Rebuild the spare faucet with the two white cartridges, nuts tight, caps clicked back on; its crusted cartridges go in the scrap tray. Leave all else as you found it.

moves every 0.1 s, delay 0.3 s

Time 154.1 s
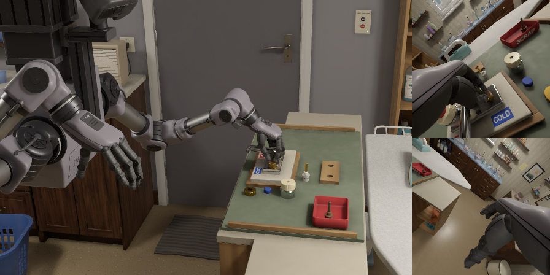C523 R448628502500600500598500478096t515488623i526605624m505606625r484606622l460602603e371627470 L548711688507600498403508523004t515462624i521442626m505443625r489460564l473463558e449699714

Lr500500497l500500498
Lr500500497l500500498
hold
Lr500499498l500499498
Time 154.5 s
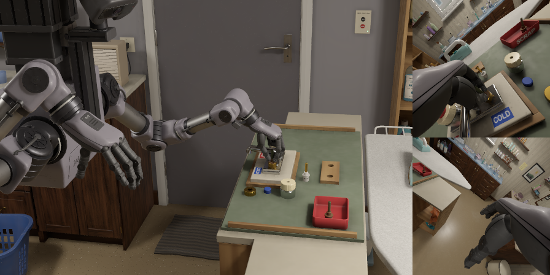C523 R448628502500600500598500478096t515488623i526605624m505606625r484606622l460602603e371627470 L548711688508600498403508523004t515461623i521442626m505443625r489460560l473463555e449699714

hold
L499500500
L499499500r500499498l500499498
L499498500
L499497500500500501500
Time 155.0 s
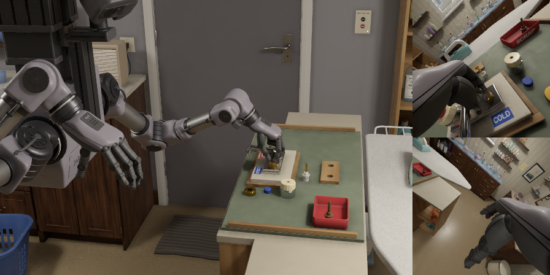C523 R448628502500600500598500478096t515488623i526605624m505606625r484606622l460602603e371627470 L548711688508600498403508523004t515461623i521442626m505443625r488459557l473462553e449699714

L499496500
L500495500
L500494500
L500494500
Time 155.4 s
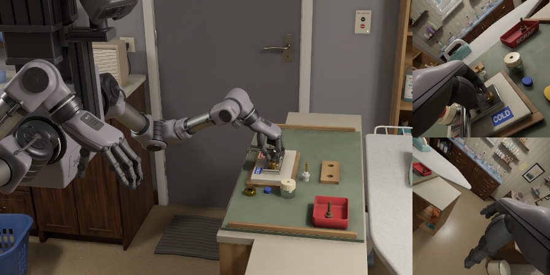C523 R448628502500600500598500478096t515488623i526605624m505606625r484606622l460602603e371627470 L548711688507600498403507523004t515460623i521442626m505442626r488458556l472461551e449698714

L500496500500500501500t505470483m500523486r500499500l500499500
L499495500
L499494500
L499493500
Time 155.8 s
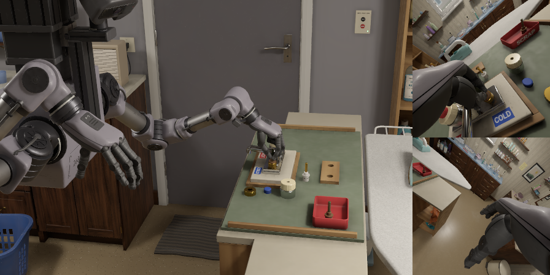C523 R448628502500600500598500478096t515488623i526605624m505606625r484606622l460602603e371627470 L548709688506600498403507523000t515457622i521445625m505442626r488458556l472461551e450698714

L500492500
L500492500
Lt504470482m500522487
Lt504470482i499516493m500522488
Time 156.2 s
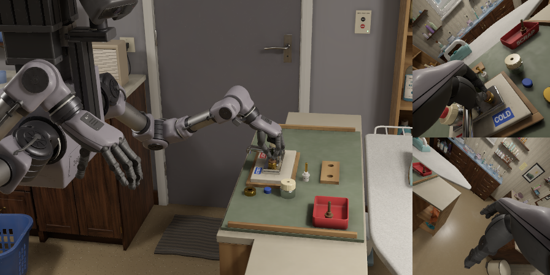C523 R448628502500600500598500478096t515488623i526605624m505606625r484606622l460602603e371627470 L548708688506600498403507523000t516456622i521446625m505442627r488457556l472460551e451697715

hold
Li499516492
Lt504479489i499513494m500510495
Lt501493497i500505498m500504498
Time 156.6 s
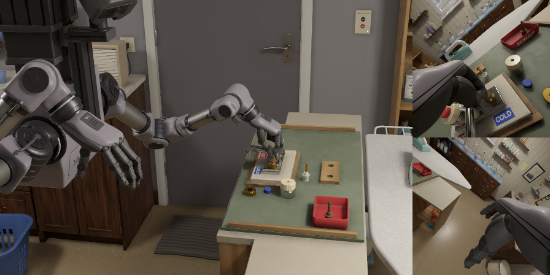C523 R448628502500600500598500478096t515488623i526605624m505606625r484606622l460602603e371627470 L547707688506600499403506523000t515451620i521449624m505451622r488457556l472460551e451697715

Lt501500500i500501500m500500499
Lt500500499i500500499m500500499
Lt499501500m500499500
Lt499501500i500499500m500499500
Lt499503500i500496500m500496500
Lt499511501i501490501m500489501r500501503l500501502
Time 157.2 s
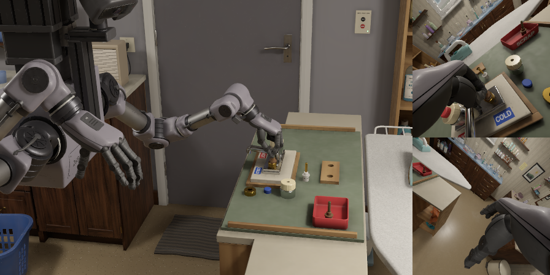C523 R448628502500600500598500478096t515488623i526605624m505606625r484606622l460602603e371627470 L547707688506600498403506523000t516453620i521447624m505450623r488457556l472460551e451697715

L502497500t499518503i502483501m500482502r500501505l501502505
L503488500t499522504i502478502m500475503r500501505l501502506
L505478500t500518503i502473502m500472503r500501505l500501505
L506474500t500515502i502474500m500473501r500501505l500500503
L502480501t500510501i501492500m500492501r500501504l500500502
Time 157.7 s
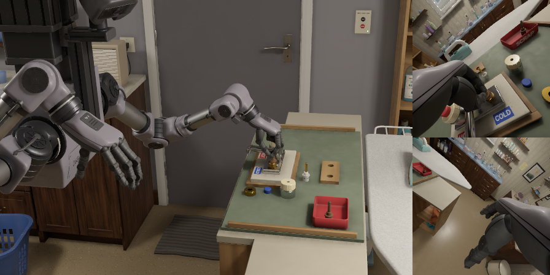C523 R448628502500600500598500478096t515488623i526605624m505606625r484606622l460602603e371627470 L547707688505600498403505523010t515466622i522441623m505441622r488458559l473462555e451696716

L500489501t500506500i500503501m500503501
L501495500i499507501m500508501
Lt501500500i500505500m500505500
hold
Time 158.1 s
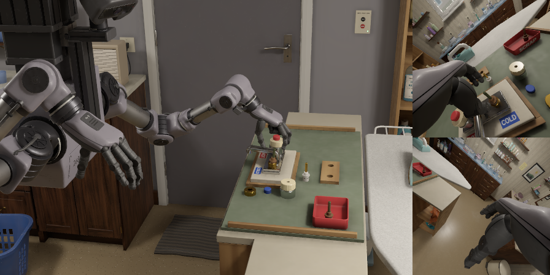C523 R448628502500600500598500478096t515488623i526605624m505606625r484606622l460602603e371627470 L548698688506600498403506523054t514484624i524415625m505415625r489460565l473462559e455693716

hold
L503508500501500506500t500498500i500503500m500504500
L505516498502500511500t500494500i499507500m500507500
L504522496502500509500t500491500i499509500m500510500
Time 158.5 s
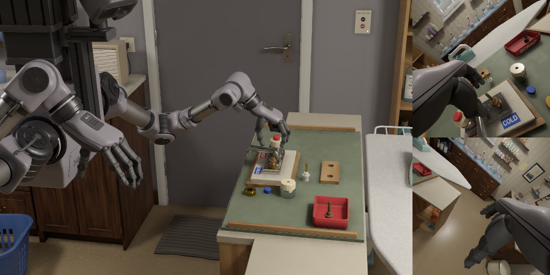C523 R448628502500600500598500478096t515488623i526605624m505606625r484606622l460602603e371627470 L549697688506600498403506523048t515484624i523421625m505421625r489460565l473462559e456693716

L500525499502500505500t500489500i499510500m500510500
L498523501501500503500t500490500i499505500m500505500
L499516500t500497500i499506500m500505500
L499509500t500497500
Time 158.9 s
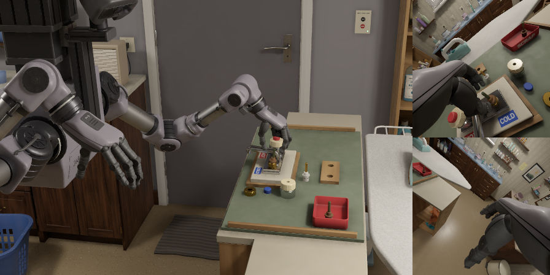C523 R448628502500600500598500478096t515488623i526605624m505606625r484606622l460602603e371627470 L549704688495600501403495523033t515477624i523429625m505430626r489460565l473462559e460698706

Lt500492498i500505499m500505498
Lt499500500i500501500m500501500
Lt500498499i500502499m500502499
Lt501487496i499508498m500508497r500500498l500500499
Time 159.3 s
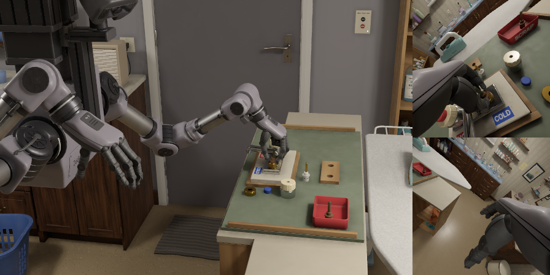C523 R448628502500600500598500478096t515488623i526605624m505606625r484606622l460602603e371627470 L549710688493600501403493523019t515471624i522436626m505436626r489460565l473462559e459700705

Lt503472489i499515495m500515494r500500497l500500497
L499499500t505467482i498518492m500520490r500500497
Lt504469483r500500497l500500498
Lr500500497l500500498
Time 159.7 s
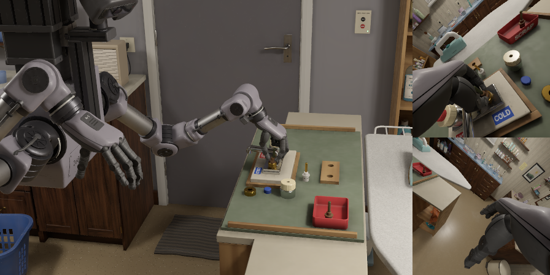C523 R448628502500600500598500478096t515488623i526605624m505606625r484606622l460602603e371627470 L549710688493600501403493523009t515463622i522440625m505437625r489460564l473462558e459700705

Ll500500498
Lr500499497l500500498
Ll500499498
hold
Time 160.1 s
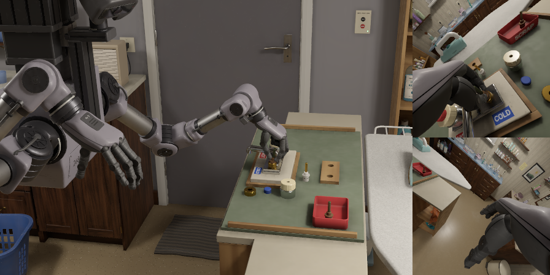C523 R448628502500600500598500478096t515488623i526605624m505606625r484606622l460602603e371627470 L549710688494600501403494523008t515461622i522440625m505437626r489460560l473462555e458700706

Lr500499498l500499498
hold
hold
Lr500499499l500499499
hold
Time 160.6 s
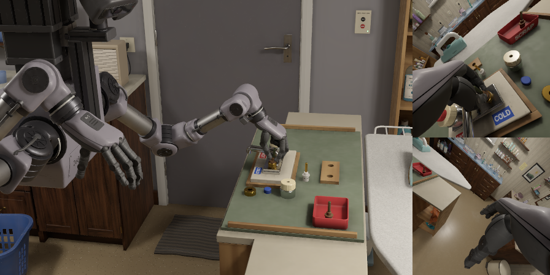C523 R448628502500600500598500478096t515488623i526605624m505606625r484606622l460602603e371627470 L549710688494600501403494523008t515461622i522440625m505437626r488458556l473461552e458700706

hold
L499498501500500499500
L498497501500500497500
L498496501499500496500
L499495501499500495500t505469483i498519493m500524488
L499494501499500494500
L499494501499500494500
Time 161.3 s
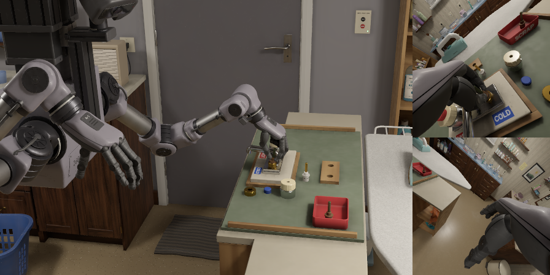C523 R448628502500600500598500478096t515488623i526605624m505606625r484606622l460602603e371627470 L548710688497600501403497523006t515460621i522441624m505436626r488457556l472460551e456699708

L499493501499500496500
L500496501499500497500t505473485i499517492m500520489
L500495501
L500494501
